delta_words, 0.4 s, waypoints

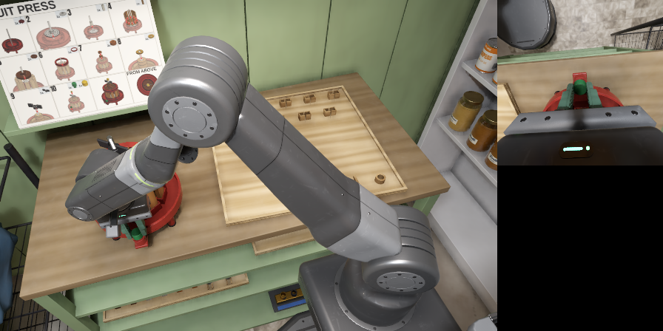R -309 740 448, 0 100 0, -97 0 -25, 24. Base. Camera 833, -4 75 66, 100 5 0

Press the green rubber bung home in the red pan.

R down 4 tipaway 0 close 23 B500500500
